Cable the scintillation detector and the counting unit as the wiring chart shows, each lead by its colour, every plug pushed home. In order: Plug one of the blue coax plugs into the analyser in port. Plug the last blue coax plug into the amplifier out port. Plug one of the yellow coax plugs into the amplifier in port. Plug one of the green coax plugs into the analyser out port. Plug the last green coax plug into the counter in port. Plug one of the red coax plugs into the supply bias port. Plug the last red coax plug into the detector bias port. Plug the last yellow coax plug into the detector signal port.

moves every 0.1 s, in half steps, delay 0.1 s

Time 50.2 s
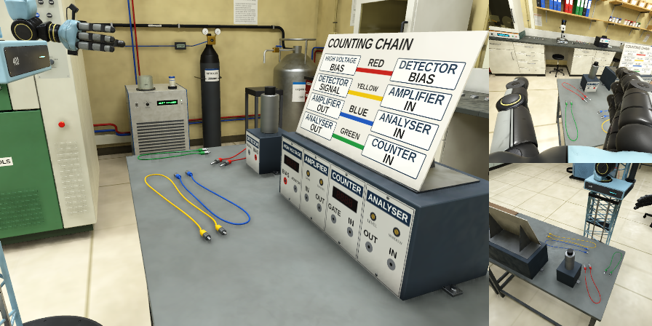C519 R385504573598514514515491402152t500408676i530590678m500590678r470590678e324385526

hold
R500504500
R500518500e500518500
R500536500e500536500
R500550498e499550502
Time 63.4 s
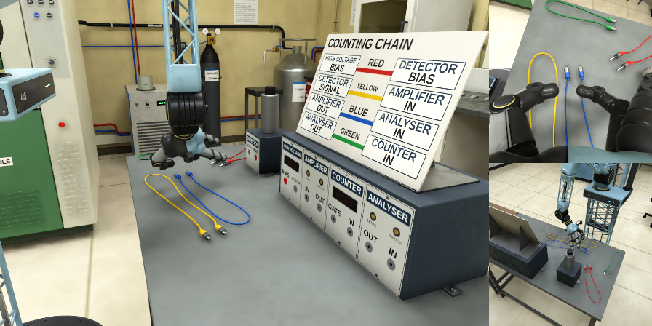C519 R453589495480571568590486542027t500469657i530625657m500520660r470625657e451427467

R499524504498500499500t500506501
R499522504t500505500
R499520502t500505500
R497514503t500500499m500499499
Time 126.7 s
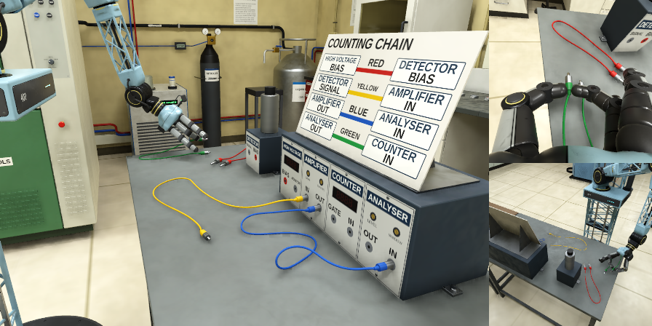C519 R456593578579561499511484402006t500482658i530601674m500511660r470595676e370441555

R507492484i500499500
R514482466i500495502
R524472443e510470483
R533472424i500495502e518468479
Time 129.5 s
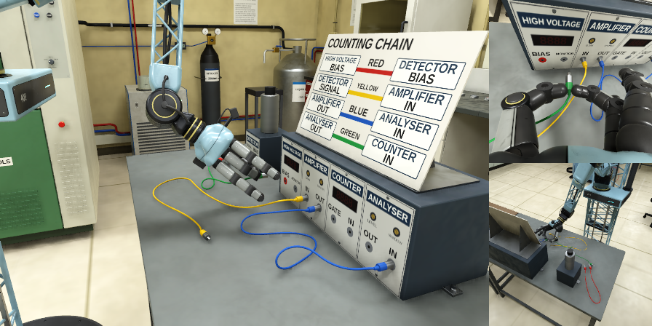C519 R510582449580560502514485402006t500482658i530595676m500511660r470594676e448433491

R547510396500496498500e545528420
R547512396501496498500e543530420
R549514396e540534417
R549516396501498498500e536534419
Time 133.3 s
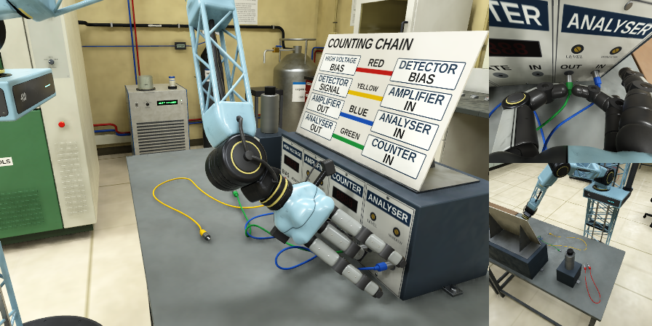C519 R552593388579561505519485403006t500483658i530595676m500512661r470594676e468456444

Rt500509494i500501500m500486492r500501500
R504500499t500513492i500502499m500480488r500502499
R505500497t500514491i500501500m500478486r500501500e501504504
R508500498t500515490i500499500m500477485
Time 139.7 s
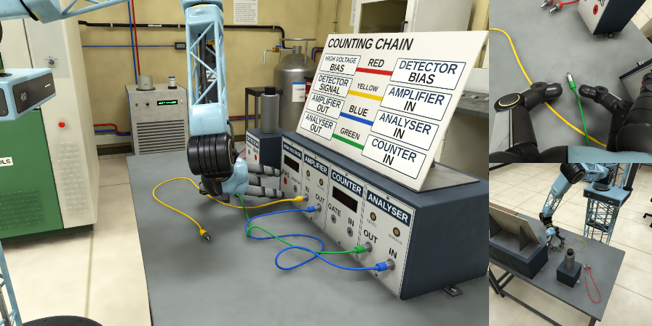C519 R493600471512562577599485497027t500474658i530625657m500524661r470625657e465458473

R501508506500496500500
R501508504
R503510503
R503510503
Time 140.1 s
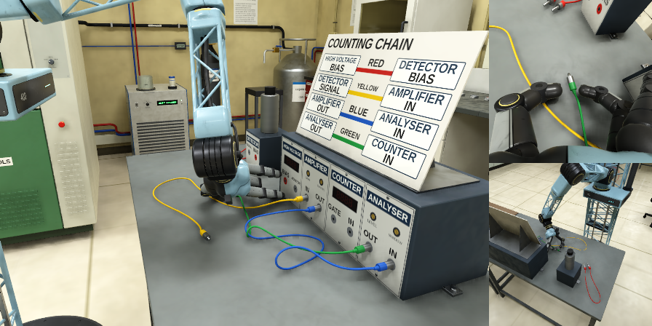C519 R494602472510562577599485499027t500474658i530625657m500524661r470625657e466460474

R503508503
R500506502
R500506502
R500500500
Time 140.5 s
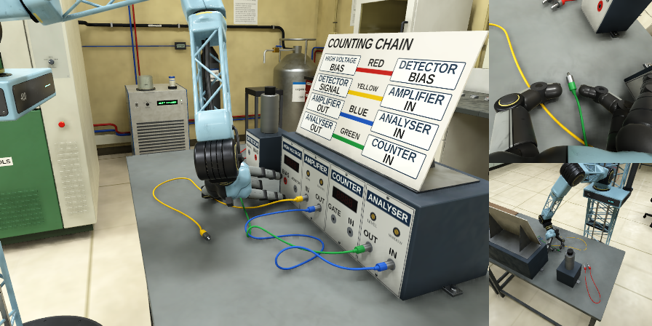C519 R494603472510562577599485499027t500474657i530625657m500524661r470625657e466461474

hold
Rt500500501
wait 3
Rt500504500m500496500
Rt500505500m500494500
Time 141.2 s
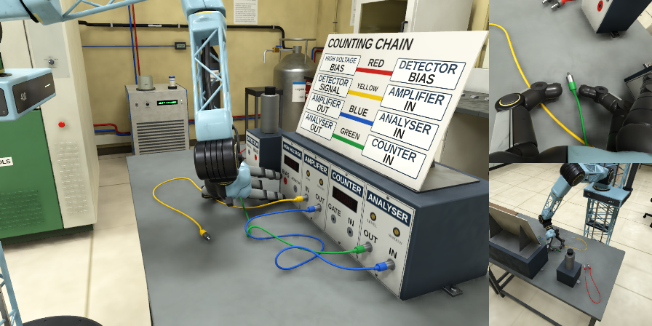C519 R494603472510563577599485499027t500474658i530625657m500524661r470625657e466460474

Rt500505500
Rt500504500m500494500
Rt500503500m500494500
Rt500503500m500494500
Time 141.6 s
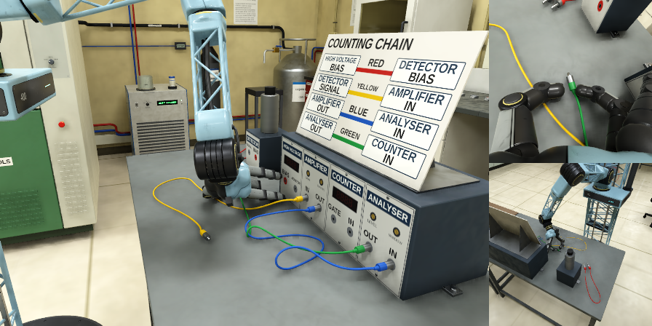C519 R494603472510563577599485499017t500478658i530625657m500518661r470625657e466460474

Rt500504499m500494499
Rt500505499m500494499
R500500500m500495500
Rt500501499m500497499
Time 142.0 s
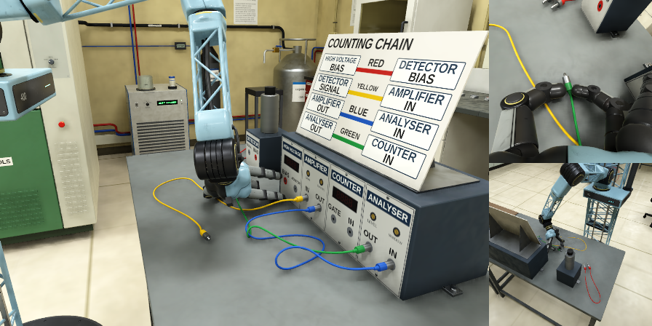C519 R494603472510563577599485499007t500481658i530625657m500512661r470625657e466460474

Rt500505497i500495504m500492495r500497502
Rt500508496i500493506m500488493r500493506
R500496500i500492506m500487493r500493506
R500490500i500492506r500492506
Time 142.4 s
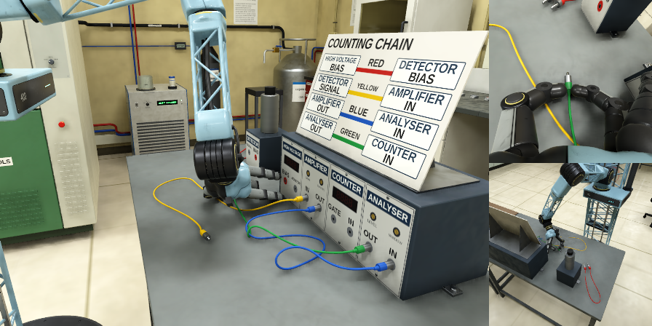C519 R494603472510563577599485499006t500482659i530620661m500511661r470620661e466460474

R500482500t500509495i500492506r500492506
R500472500i500492505r500492506
R500464500i500492505r500492505
R500460500i500492505r500492505
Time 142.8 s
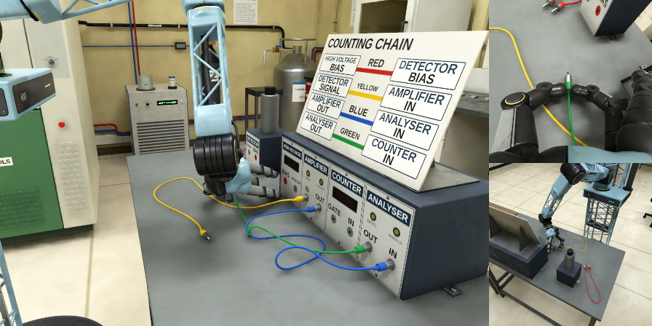C519 R494599472511563577599485499006t500482659i530609668m500511661r470611668e464455474

R498466500i500492505
R500476500i500492504r500494503
R500488500i500491504
Rr500495502
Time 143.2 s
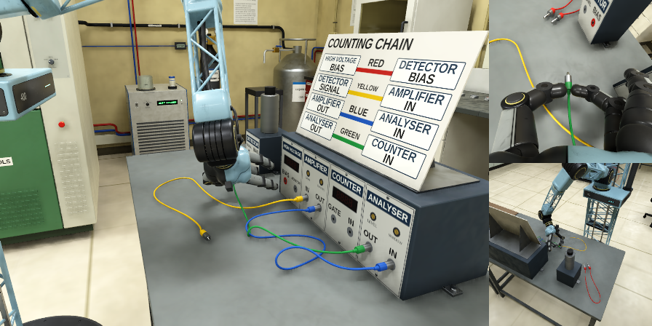C519 R494593472511563577599485499006t500482659i530601673m500511661r470604672e463451474

Ri500496502r500495502
Rr500495502
hold
R500494492
R500484475
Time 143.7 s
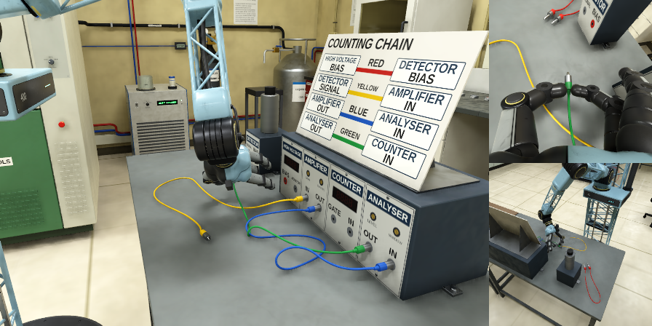C519 R494593472511562577599485499006t500482659i530594676m500511661r470596676e463451474

R505478452502506500500
R510478430502514500500e507494461
R514484421502524500500
R516490422500530500500
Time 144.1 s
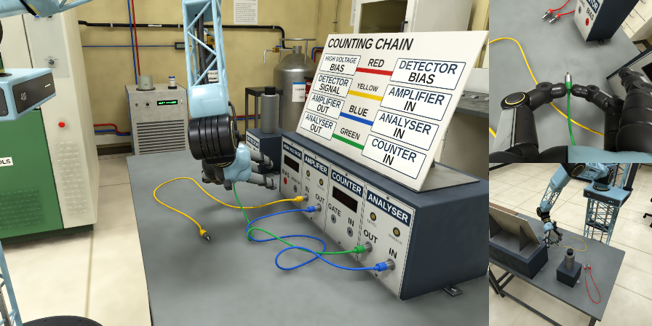C519 R496589461516562577598485492006t500482659i530594676m500511661r470595676e464449467

R519494426502536500500
R523494431502538500500
R524496435502538500500e502494467
R524498437500538500500
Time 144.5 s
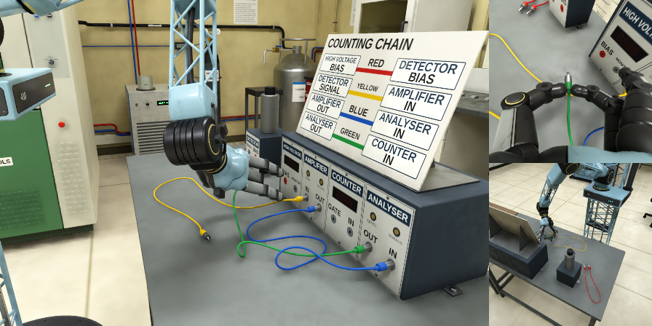C519 R499587448532561572594485471005t500482659i530594676m500511661r470595676e464448459

R526500436500538500500
R528500438500538500500
R531500439500538500500
R533502441500538498500e502500481
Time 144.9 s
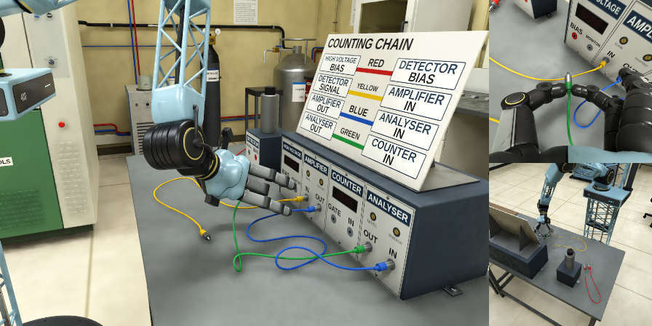C519 R505587435550561562584486447005t500482659i530594676m500511661r470595676e464447452

R535504440500538498500e502504483
R536506442500538498500e501502487
R538504444500538500500e500500490
R539504448500538498500e501500494
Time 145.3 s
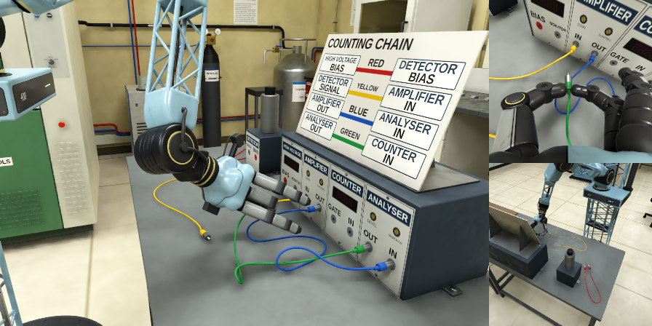C519 R514588420566560545564486425005t500482659i530594676m500511661r470595676e465447448

R541506449500538498500e500500498
R544508451500540498500e500504502
R550508451500540498500e502504508
R557510454500538498500e505510511
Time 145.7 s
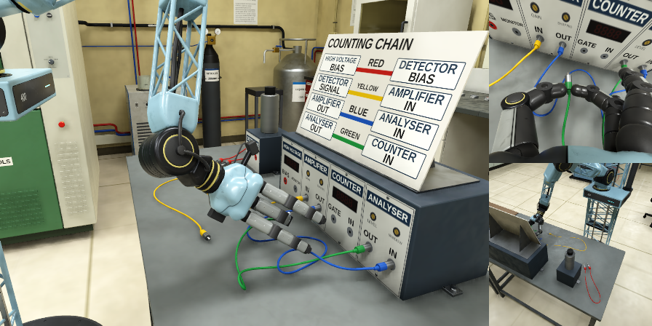C519 R521589410575560529545486412005t500482659i530594676m500511661r470595676e465447447

R564512456500534500500
R569514463498528500500
R564510475498518499500
R553508491
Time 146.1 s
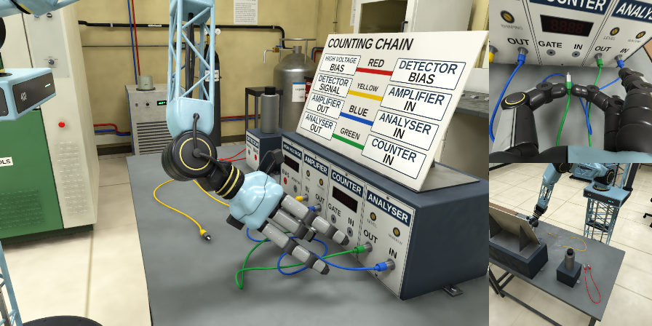C519 R534592400580559511523486404005t500482659i530594676m500511661r470595676e466449447

R537502499e503508512
R521500501500502500500
R507500503
hold
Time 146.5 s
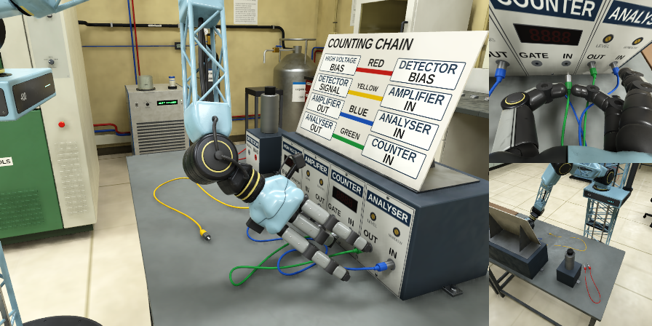C519 R542593399580559508520486403005t500482659i530594676m500511661r470595676e467452448

R500500502498500500500
hold
hold
hold
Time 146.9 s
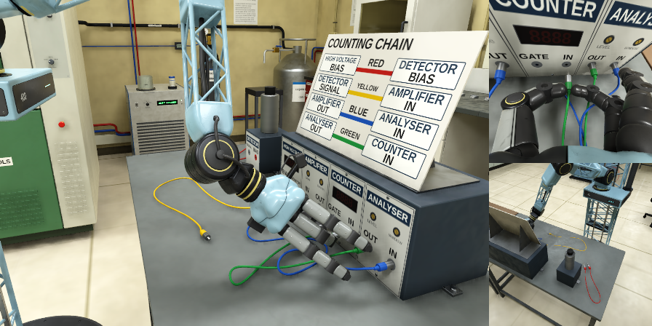C519 R542593399580559507519486403005t500482659i530594676m500511661r470595676e467452449

R502500501
R507498504
R510498506500500502500
R509498504499500502500
R507500504499500502500
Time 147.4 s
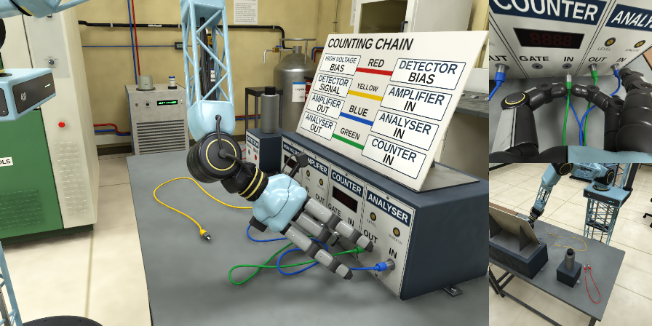C519 R543593400580559507519486403005t500482659i530594676m500510661r470595676e467451449

R509500504
R509498504500500502500
R507498503
R507498503
